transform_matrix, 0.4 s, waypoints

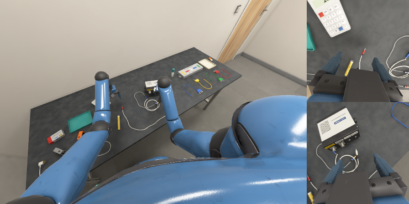R 575 -243 156, 39 -17 -90, -39 -92 0, 94. L 652 133 123, 0 0 -100, 14 -99 0, 94. Camera 99 -22 771, 55 -17 -82, -30 -95 0
right matrix: 0.833 -0.391 0.392 0.575 -0.354 -0.920 -0.166 -0.243 0.426 0.000 -0.905 0.156; gripper: 0.094
left matrix: 0.990 0.139 -0.003 0.652 0.139 -0.990 0.001 0.133 -0.002 -0.002 -1.000 0.123; gripper: 0.094

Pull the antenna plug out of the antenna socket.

done
